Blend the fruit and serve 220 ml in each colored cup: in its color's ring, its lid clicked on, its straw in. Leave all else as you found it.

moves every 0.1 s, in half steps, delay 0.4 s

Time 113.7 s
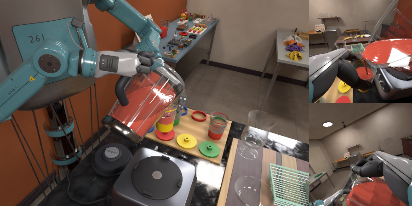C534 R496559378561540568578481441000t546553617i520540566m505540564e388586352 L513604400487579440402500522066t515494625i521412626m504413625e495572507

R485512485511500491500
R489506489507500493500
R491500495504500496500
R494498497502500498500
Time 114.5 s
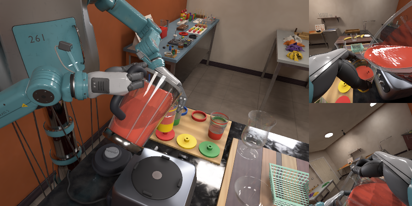C534 R492564374565521573576482437000t546553617i521540566m505540564e377591353 L513604400487579440402500522066t515494625i521412626m504413625e495572507

hold
hold
R498492502494500503500
hold
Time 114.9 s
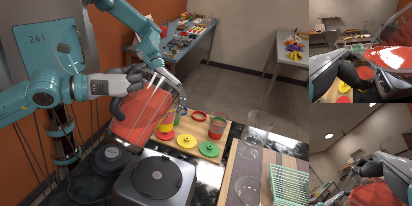C534 R492564373565520573576482437000t546553617i521540566m505540564e377591353 L513604400487579440402500522066t515494625i521412626m504413625e495572507

R501488506492500505500
R503486508489500507500
R505482510487500509500
R505480510485500511500
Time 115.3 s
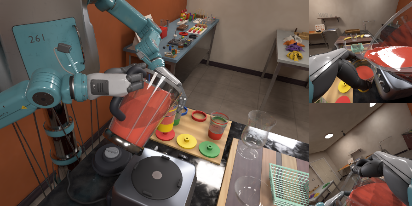C534 R492564373565521573576481437000t546553617i521540566m505540564e377591353 L513604400487579440402500522066t515494625i521412626m504413625e495572507

R505478512485500509500
R505478512485500509500
R505480510487500509500
R505482508487500509500
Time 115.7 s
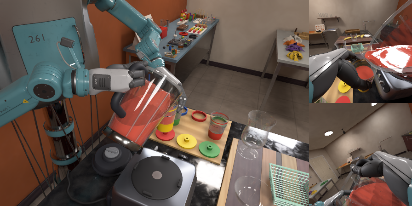C534 R494563375564528571577481438000t546553617i521540566m505540564e381590353 L513604400487579440402500522066t515494625i521412626m504413625e495572507

R503486506
R500488504492500505500 Lt502481499i499513499m501507499
R498490502492500505500
hold
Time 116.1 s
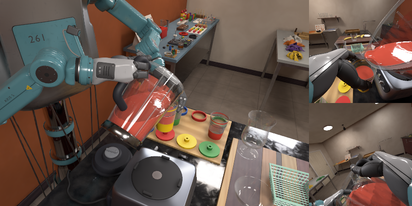C534 R495560377563536569577481440000t546553617i521540566m505540564e385588352 L513604400487579440402500522066t515494625i521412626m504413625e495572507

hold
hold
R496494500
hold
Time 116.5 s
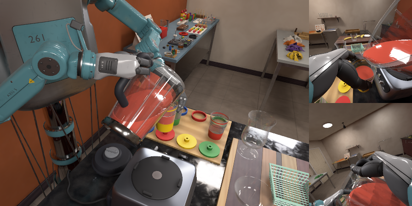C534 R496559378562539568578481440000t546553617i521540566m505540564e387587352 L513604400487579440402500522066t515494625i521412625m504413625e495572507

hold
hold
hold
hold
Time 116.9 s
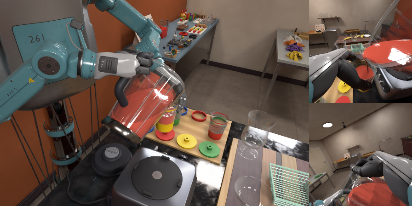C534 R496559378562539568578481440000t546553617i521540566m505540564e387587352 L513604400487579440402500522066t515494625i521412625m504413625e495572507

hold
hold
hold
R491502495502500498500
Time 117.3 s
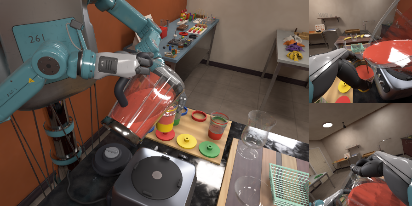C534 R496559378562539568578481440000t546553617i521540566m505540564e387587352 L513604400487579440402500522066t515494625i521412625m504413625e495572507

R487510487507500493500
R484516483511500491500
R484514481513500489500
R487512485511500491500
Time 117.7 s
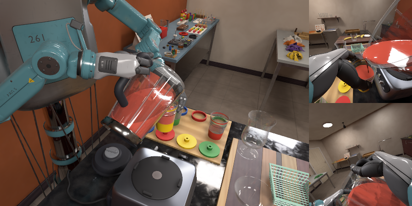C534 R496559378562539568578481440000t546553617i521540566m505540564e386588352 L513604400487579440402500522066t515494625i521412625m504413625e495572507

R489506489507500491500
R491498495503500494500
R494498497502500498500
hold
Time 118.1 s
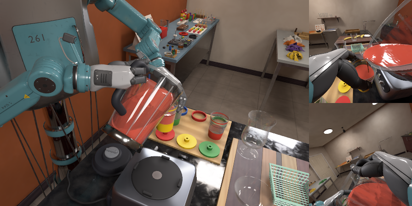C534 R494563375564527572576482438000t546553617i521540566m505540564e380590353 L513604400487579440402500522066t515494625i521412625m504413625e495572507

hold
hold
hold
hold
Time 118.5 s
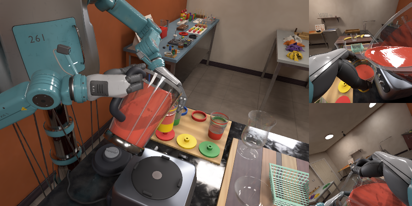C534 R492564373566519573575481437000t546553617i521540566m505540564e376591353 L513604400487579440402500522066t515494625i521412625m504413625e495572507

hold
hold
hold
hold
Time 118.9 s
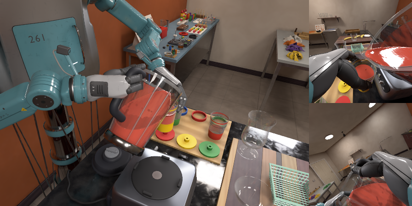C534 R492565373566519573575482437000t546553617i521540566m505540564e376591353 L513604400487579440402500522066t515494625i521412625m504413625e495572507

hold
hold
hold
hold
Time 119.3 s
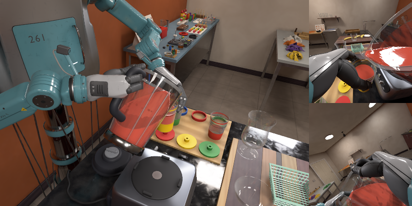C534 R492564373566518573575482437000t546553617i521540566m505540564e376591353 L513604400487579440402500522066t515494625i521412625m504413625e495572507

hold
hold
L516498527
L533498551500504500500
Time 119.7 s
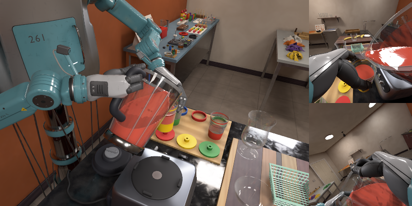C534 R492564373566518573575482437000t546553617i521540566m505540564e376591353 L513604400487579440402500522066t515494625i521412625m504413625e495572507

L536498571500510500500
L527500580498518500500
L515502581500526500500
L505500576500532500500
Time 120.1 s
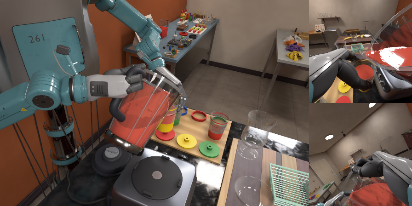C534 R492564373566518573575482437000t546553617i521540566m505540564e376591353 L515604401487579440402500522066t515494625i521412625m505413625e495571509

L498500572500534502500
L498500568500534502500
L499498554500526500500
L499498538498518498500
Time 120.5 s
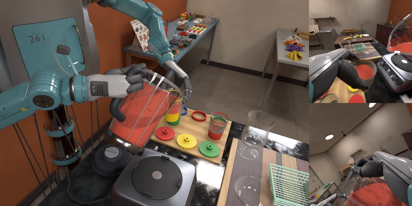C534 R492564373566518573575482437000t546553617i521540566m505540564e376591353 L520605418479579442406500534066t515494625i521412625m505414625e496555525

L497500530500514500500
L499498530500514500500
L499500532500514500500
L499500536500516500500
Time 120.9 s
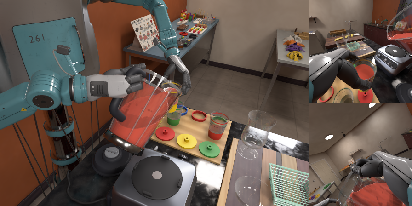C534 R492564373566518573575482437000t546553617i521540566m505540564e376591353 L520605432466579449416499555066t515494625i521412625m504414625e495538533

L497500536500518500500
L497498536500520500500
L496498545500522500500
L497500558500528500500
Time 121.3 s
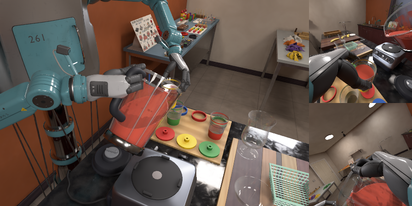C534 R492564373566518573575482437000t546553617i521540566m505540564e376591353 L520606439461579453422500563066t515494625i521412625m505414625e494533535

L498502566498532500500
L498500568498534500500
L498500570500534500500
L496500571500534500500
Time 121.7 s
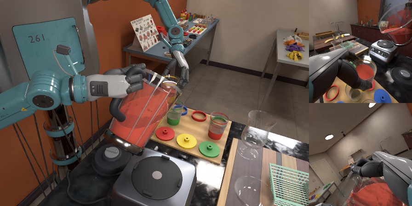C534 R492564373566518573575482437000t546553617i521540566m505540564e376591353 L520606447455579459432500573066t515494625i521412625m505414625e493530536

L496502571500534500500
L496504571500534500500
L496516565502532502500
L497538554502528502500
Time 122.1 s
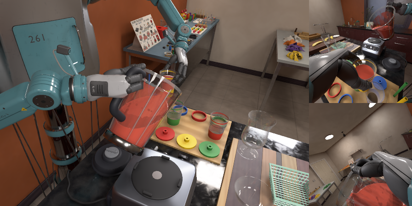C534 R492564373566518573575482437000t546553617i521540566m505540564e376591353 L519607464445579472455500589066t515494625i521412625m505414625e493528537

L497562538500520500500
L498578518
L497576506
L498564502
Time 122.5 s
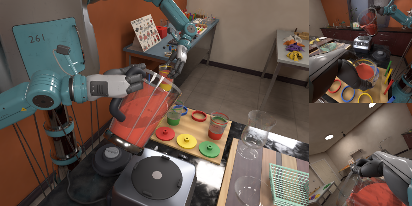C534 R492564373566518573575482437000t546553617i521540566m505540564e376591353 L519609477441579484475500597066t515494625i521412625m505414625e493531536

L498542500
L498518500
hold
hold
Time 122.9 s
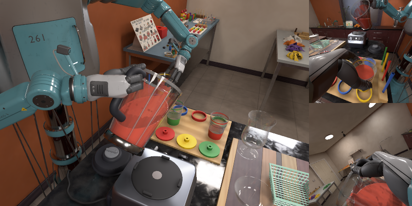C534 R492564373566519573575482437000t546553617i521540566m505540564e376591353 L518624483439579489484501599066t515494625i521412625m505414625e495543531

hold
hold
L498520504
L499542508e504530480
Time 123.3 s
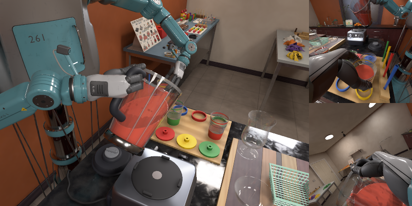C534 R492564373566518573575482437000t545553617i521540566m505540564e376591353 L518630483439579490483500599066t515494625i521412625m505414625e495548529

L499546506
L500536502
L498520500
L498506500
